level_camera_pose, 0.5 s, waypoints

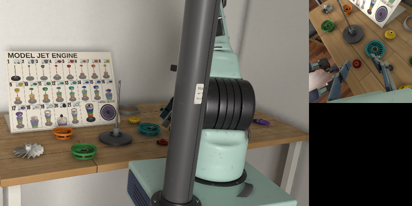R 85 446 1273, -49 87 -2, -6 -1 100, 76. Base. Camera 1300, 3 30 95, 100 -10 0
R521612568451587498494499600076 B500500500

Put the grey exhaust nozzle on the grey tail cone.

R569615574453587515529499596076
